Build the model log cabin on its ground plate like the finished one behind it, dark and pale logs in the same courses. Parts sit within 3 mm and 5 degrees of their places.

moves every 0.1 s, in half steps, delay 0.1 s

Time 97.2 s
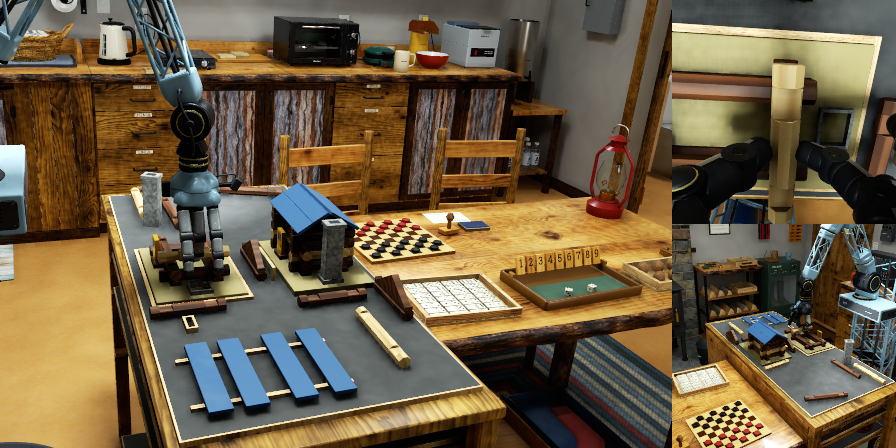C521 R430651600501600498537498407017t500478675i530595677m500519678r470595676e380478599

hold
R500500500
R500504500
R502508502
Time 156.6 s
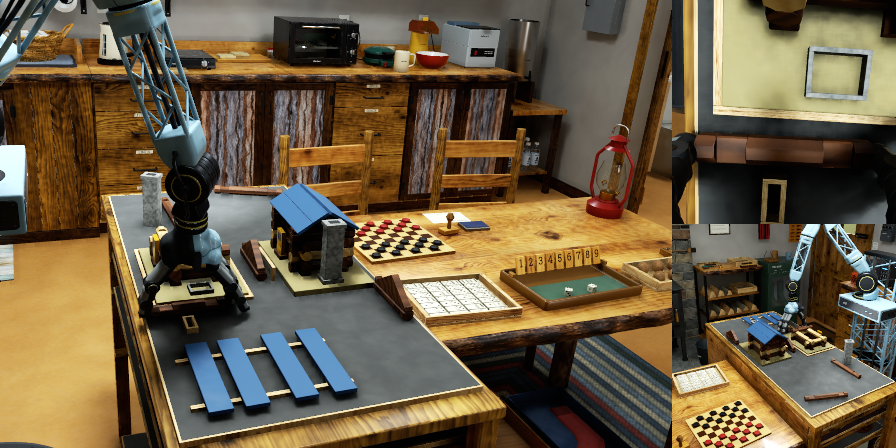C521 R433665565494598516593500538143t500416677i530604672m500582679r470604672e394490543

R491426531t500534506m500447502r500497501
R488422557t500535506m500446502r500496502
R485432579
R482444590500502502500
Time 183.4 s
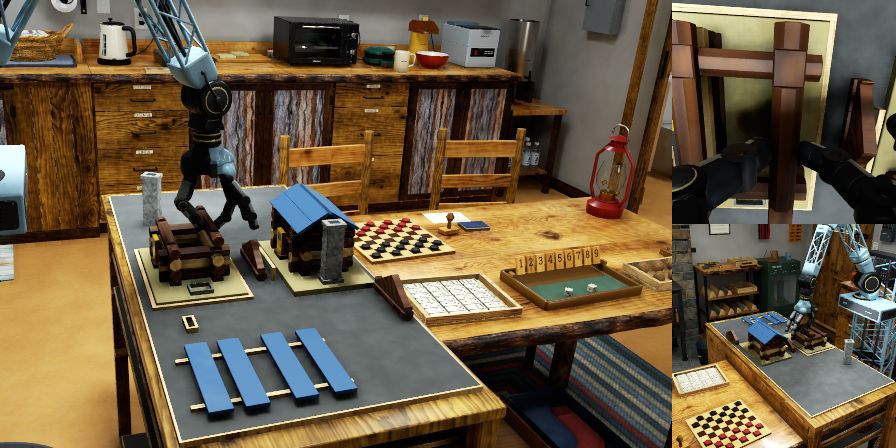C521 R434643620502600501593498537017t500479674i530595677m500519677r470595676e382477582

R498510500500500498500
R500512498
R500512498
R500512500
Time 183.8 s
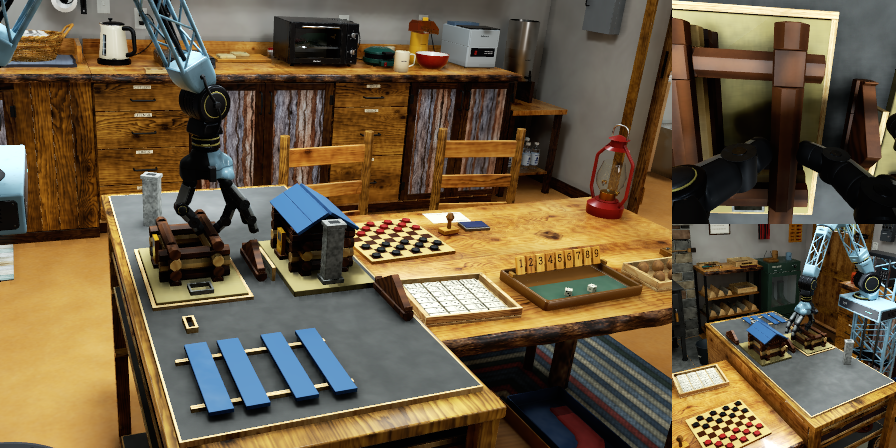C521 R434646620503600501593497537017t500479674i530595677m500519677r470595676e384478583

R500510502
R500508500
R500508500t500522491m500466483
Rt500508497m500486495
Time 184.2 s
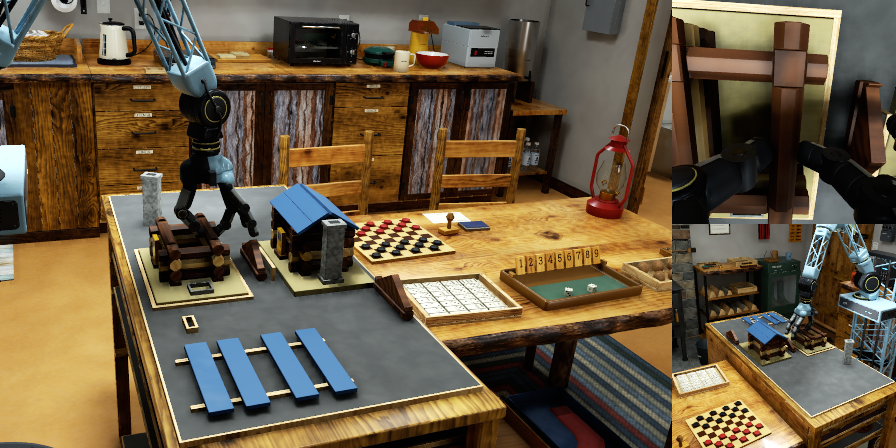C521 R434648620503600501593497537017t500479674i530595677m500519677r470595676e385479583

Rt500499500m500500501
Rm500501500
hold
Rt500499500m500500499
Rt500498500m500501500
Rt500497500m500502500
Rt500497500
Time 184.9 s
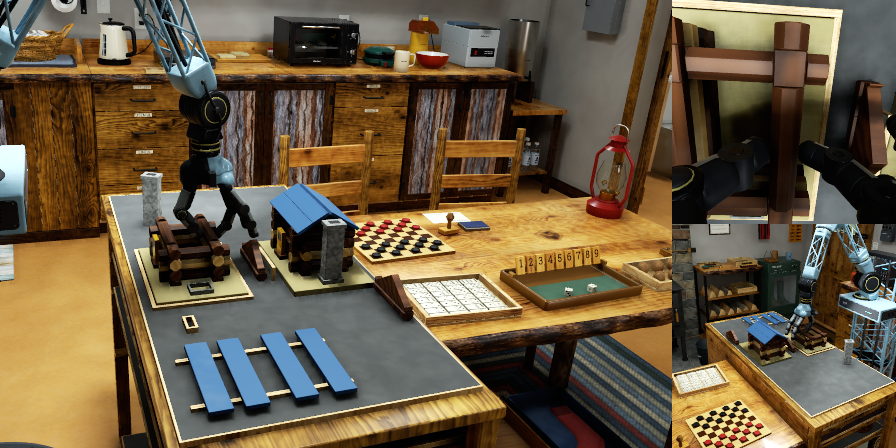C521 R434648620503600501593497537023t500476675i530595677m500522677r470595676e386479584

Rt500499500i500502499m500502500r500502499
Rt500499500i500516491m500502500r500515492
Rt500498500i500519489m500502500r500520488
Rt500498501i500519488r500519488
Ri500515489m500502501r500514490
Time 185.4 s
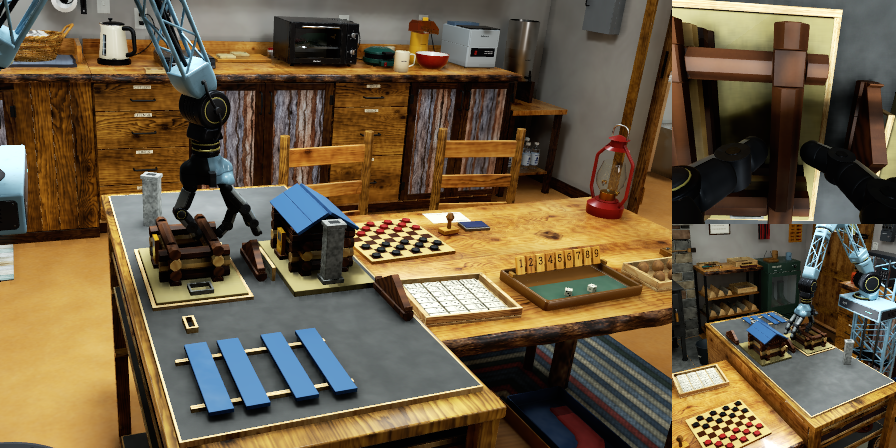C521 R434648620503600501593497537028t500473675i530607670m500525678r470607670e386479584

Ri500511491r500510493
Ri500508494m500501500r500507494
R500490500
R500476500i500502498r500501499
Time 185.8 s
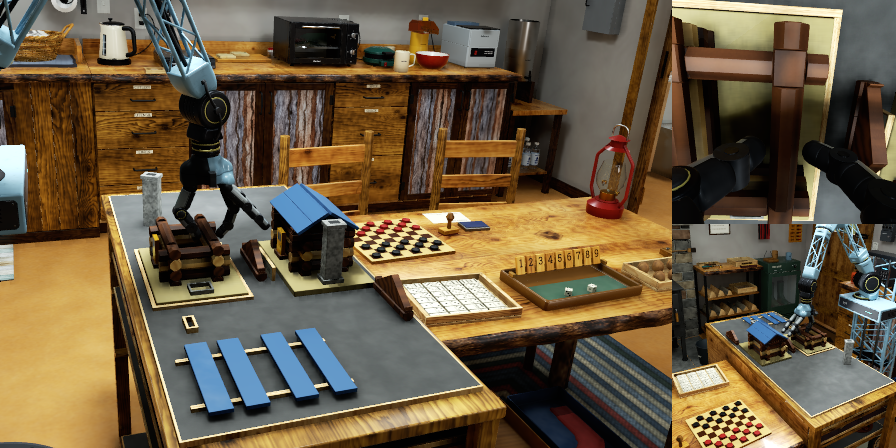C521 R434648620503600501593497537031t500472676i530622659m500526678r470623658e386479584

R502452498r500505496
R506432499t500501500m500499500r500505496
R524416493t500502499m500497499
R546412485t500507498i500502498m500490497r500498502
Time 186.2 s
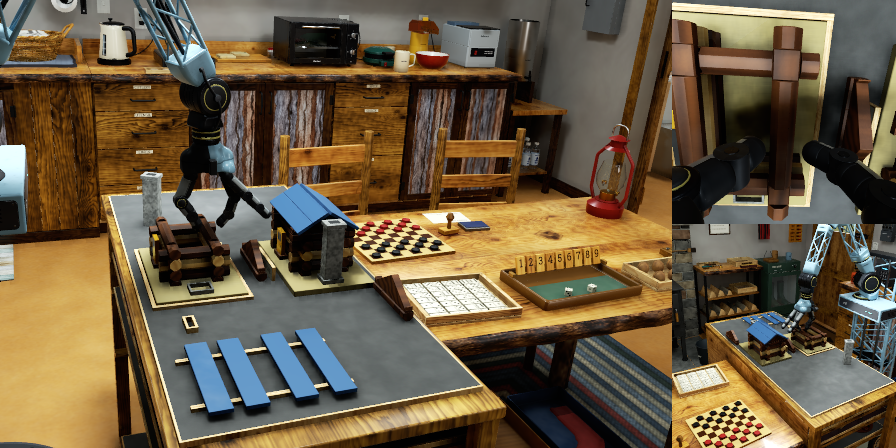C521 R434640620503600501593497537031t500472676i530620661m500526678r470624658e379475581

R571426476t500501500i500505495m500501500r500500499
R588444472t500504499i500504496m500495499r500499500e510506472
R601464469t500498501i500503497m500504502r500503497e535518471
R606478466r500503497e549526474
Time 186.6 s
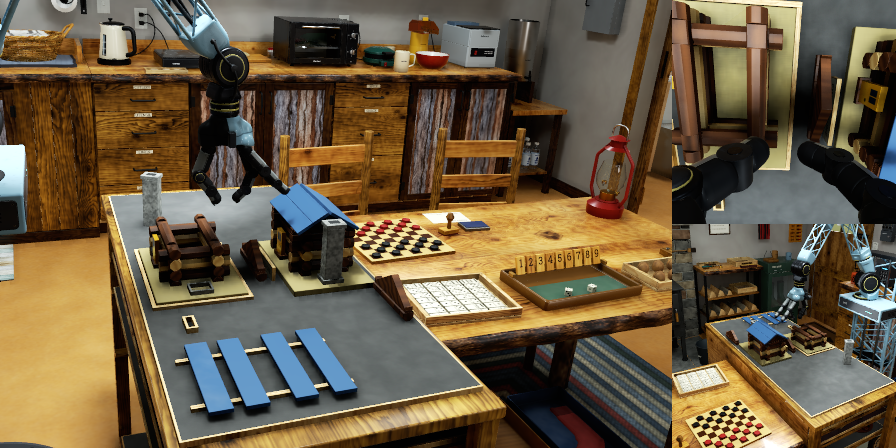C521 R447624616503600501593497537024t500475675i530619662m500522677r470621661e374473576

R606490464i500503497r500503497e558530480
R606496466r500503497e562534481
R606500466498500498500r500503497e563538481
R608504466r500503497
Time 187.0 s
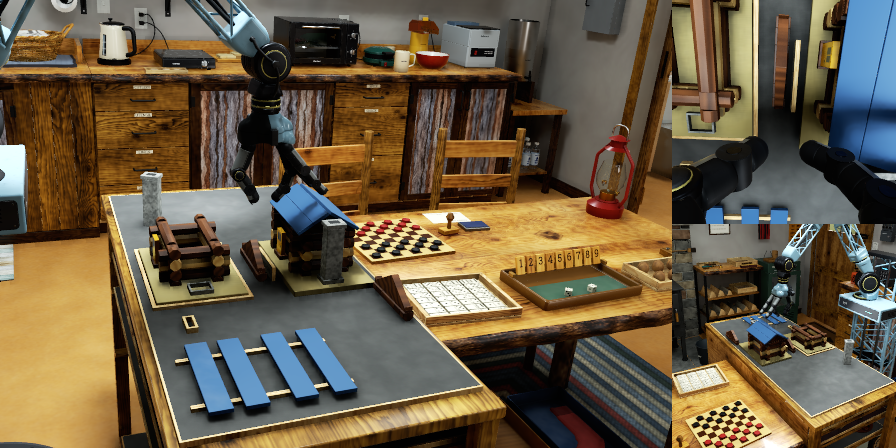C521 R468621610502600502593497537027t500474676i530616664m500524678r470618662e385479571

R606504466
R606504466i500506495r500503497
R606504466
R606506466r500505496
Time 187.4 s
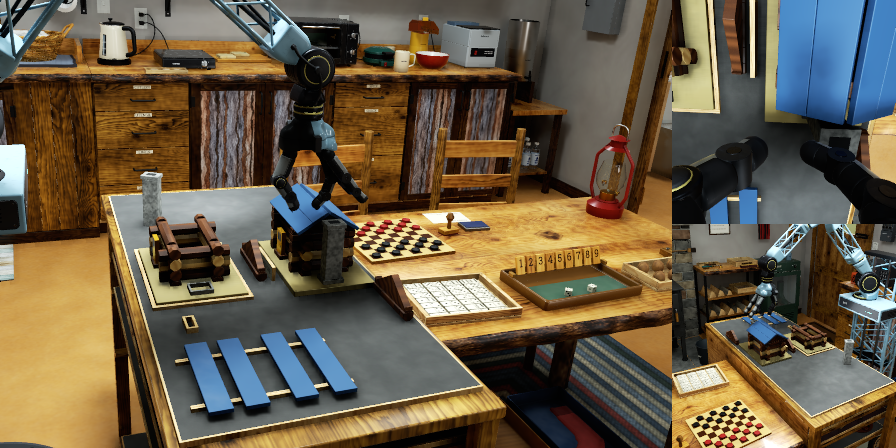C521 R490621603503600501593497537027t500474676i530616664m500524678r470616664e399488568

R606510466i500505496r500506495
R606514466i500505496r500505496
R603524467i500505496r500505496
R601534469i500504496r500505496
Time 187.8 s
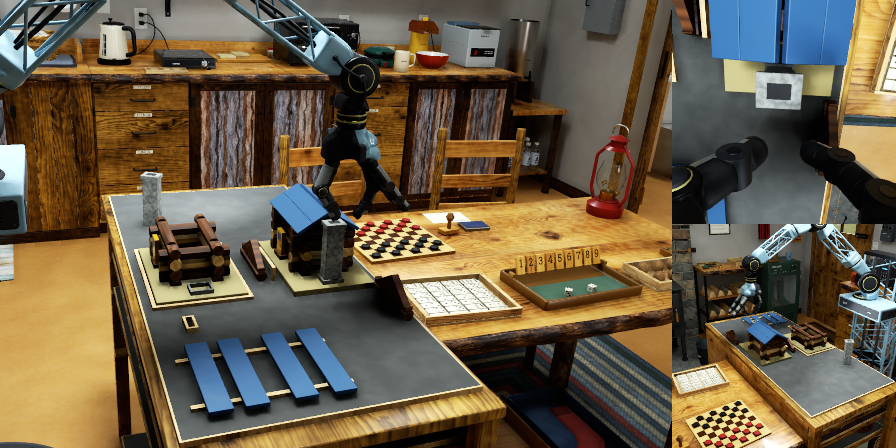C521 R512623597503600501593497537027t500474676i530620661m500524678r470619662e412501566

R592550471r500505496
R581564475e561590493
R559574482
R539576488r500502498
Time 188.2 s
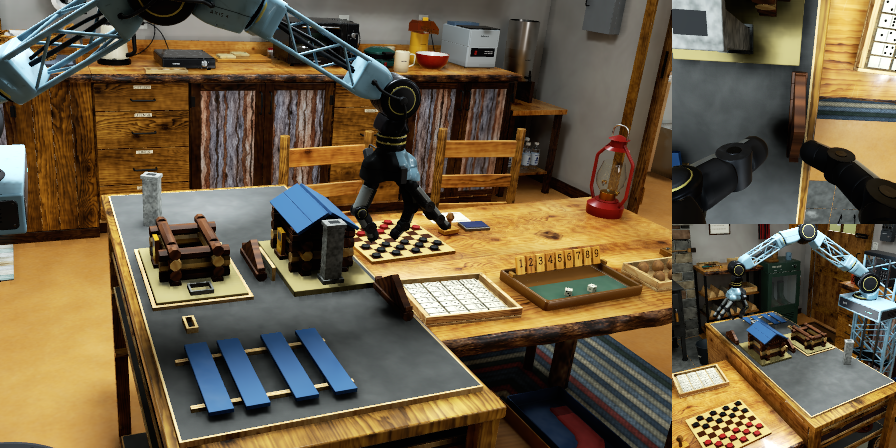C521 R531632591502600501593497537027t500474676i530624657m500524678r470623658e426519565

R519558496
R506540499500498498500
R500518500
hold
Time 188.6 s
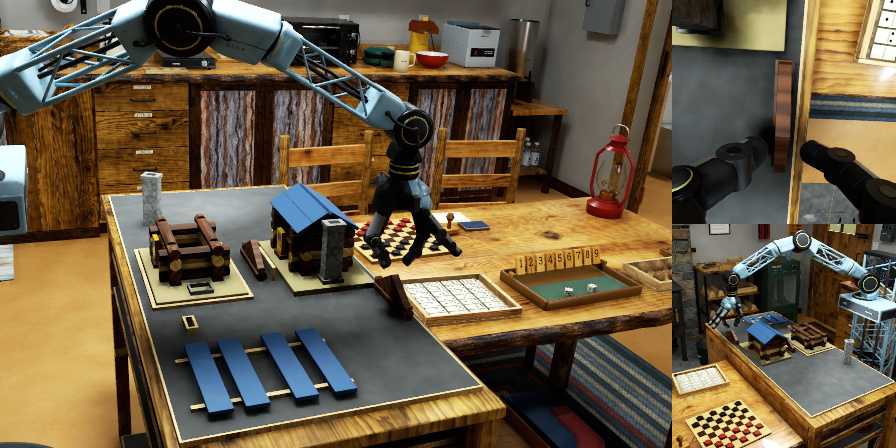C521 R537645589503600501593497537027t500474676i530624657m500524678r470623659e432529565

R500500502
hold
R500502500
R500510500
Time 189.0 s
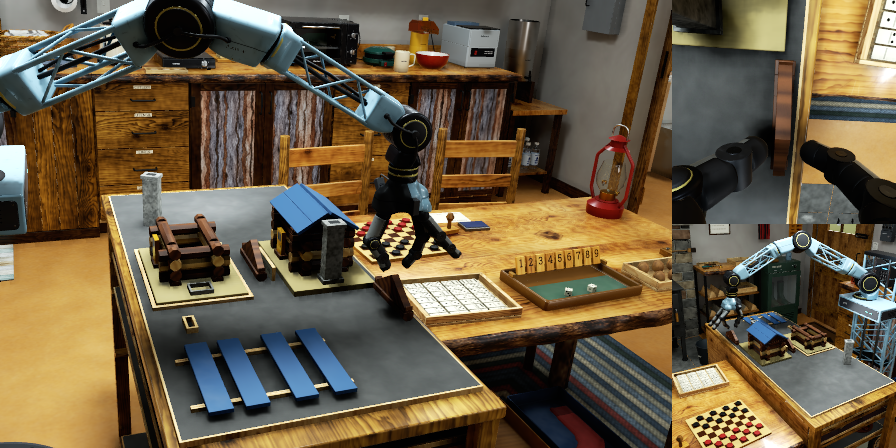C521 R537645589503600501593496537027t500474676i530624657m500524678r470623659e432529565

R500522500500502500500
R500534500
R500538500
R498534498
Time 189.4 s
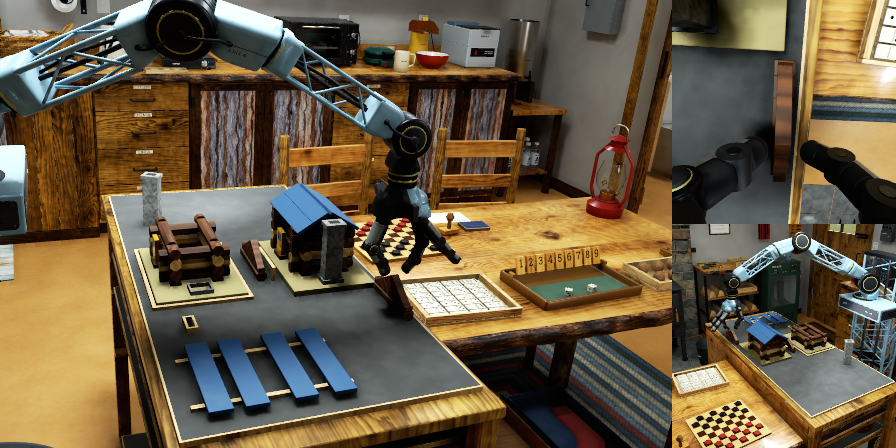C521 R537649589503600501593497537027t500474676i530624657m500524678r470623659e433531565

R498524500
R500514500
hold
hold
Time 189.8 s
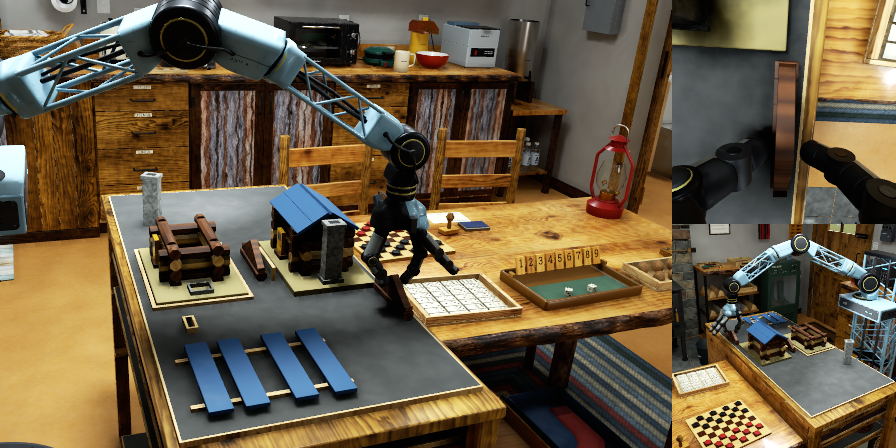C521 R536655589503600501593497537027t500474676i530624657m500524678r470623659e434534565

Rt500501500m500499500r500502498
Rt500504500m500495500
Rt500508500m500492500
Rt500504500m500497500r500502498
Rt500507498i500498502m500490496r500501499
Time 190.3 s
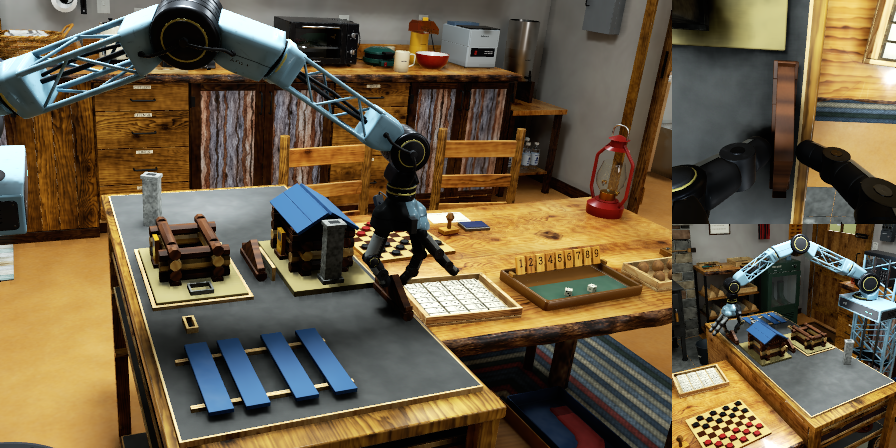C521 R537655589503600501593496537017t500478676i530624657m500519678r470622659e434534565

Rt500501500i500501500m500499500r500502498
Rr500503497
Rt500510497i500497502m500486495r500501499
Rt500520491i500494505m500469484r500498502
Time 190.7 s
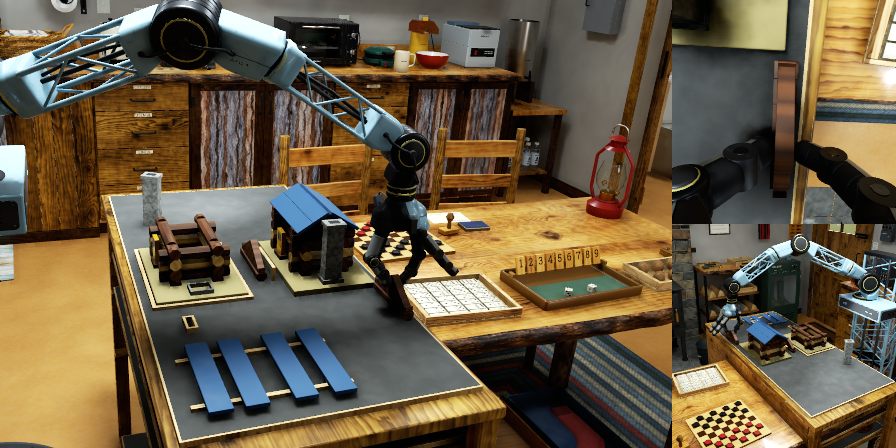C521 R537655589503600501593496537014t500480675i530625657m500518678r470621660e434534565

Rt500528486i500492507m500460476r500494505
Ri500493505r500492506
Ri500494504m500460477r500492506
Ri500495503r500493505
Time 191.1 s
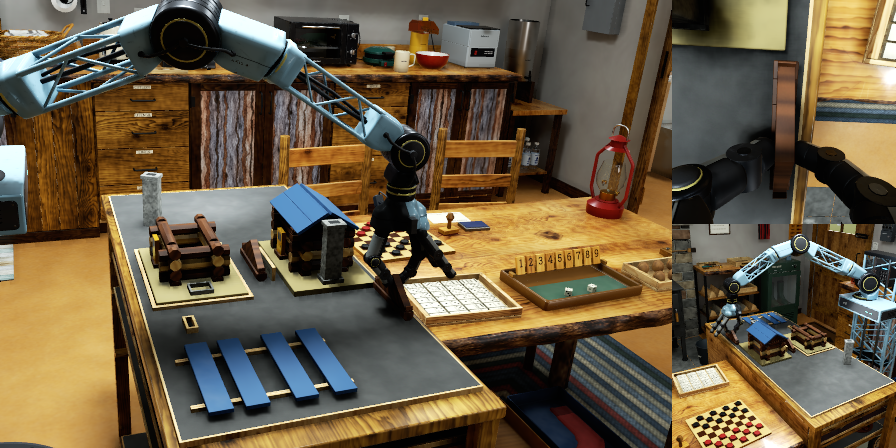C521 R537655589503600501593496537009t500483674i530613667m500515677r470614666e434534565

Ri500492505r500494504
Ri500492505r500495503
R500498500i500492505r500496503
R500488500r500496502
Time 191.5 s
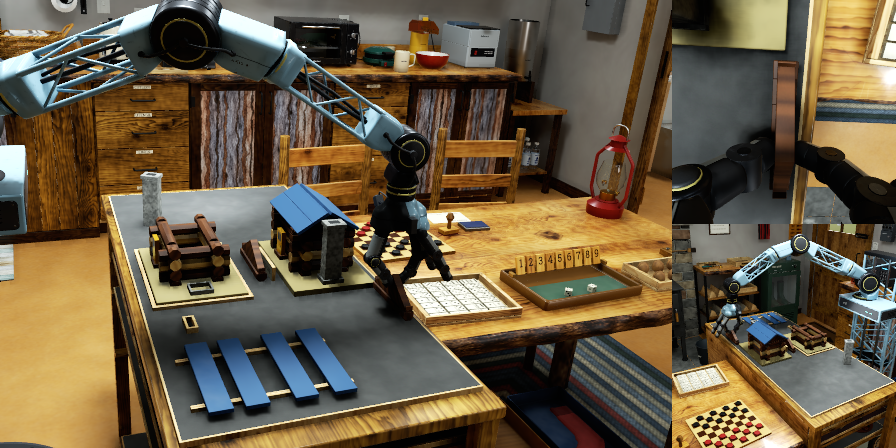C521 R537655589503600501593496537009t500483674i530605672m500515677r470607671e434534565

R498474500
R496448499500506500500t500526487i500498501r500499500
R494424501500514500500r500497501
R485400503500522500500r500495502
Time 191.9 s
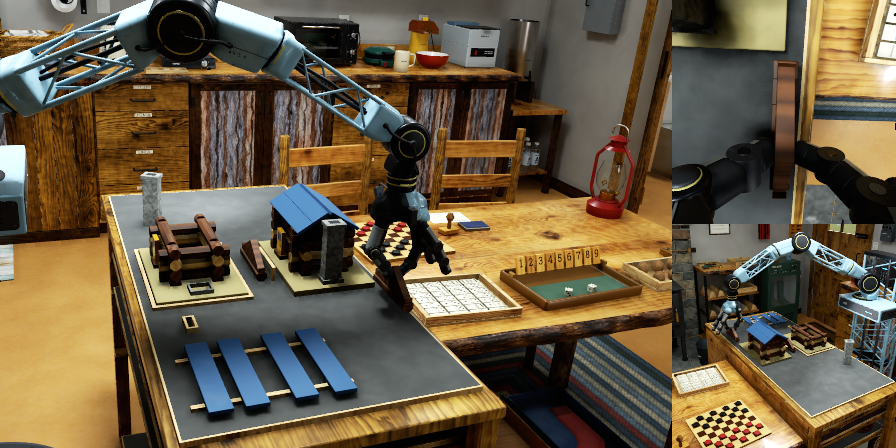C521 R536648589503600501594496534009t500483674i530601674m500515677r470604672e433531565

R472392504498526500500e458426505
R456390507500530500500i500499500r500494503
R443396508500532500500
R429406507500536500500
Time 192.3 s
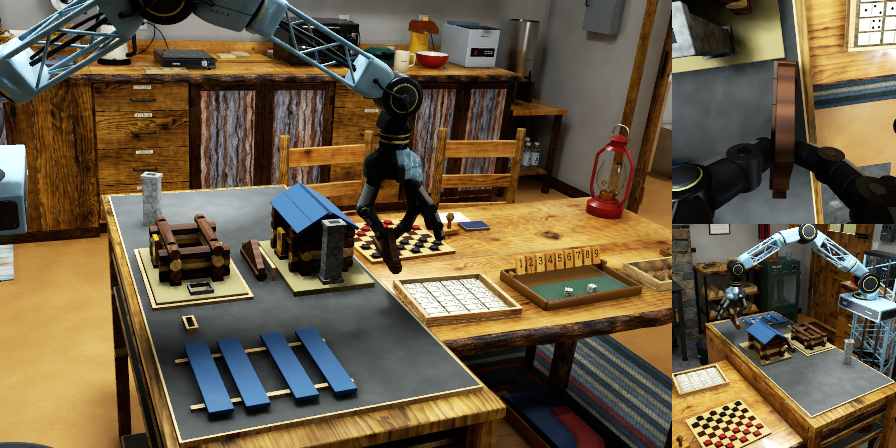C521 R530627590504600501599496516009t500483674i530599675m500515677r470597675e424516566

R418416511500536500500i500497501r500498501
R405428512500538502500
R399438513500540502500i500496501
R395450514500540502500
